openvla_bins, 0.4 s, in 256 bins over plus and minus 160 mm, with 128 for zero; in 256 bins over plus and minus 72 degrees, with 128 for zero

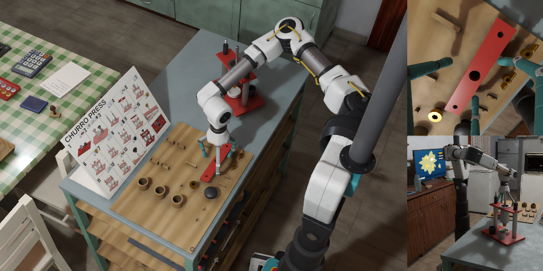R 53 99 1745, 1 62 78, 86 39 -32, 93, tips 0 -53 199, 46 27 200, -46 27 200. Base. Camera 1461, 0 -62 -78

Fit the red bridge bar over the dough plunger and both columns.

128 128 129 128 128 128 122 128 132 128 125 126 128 131 126 128 128 128 128
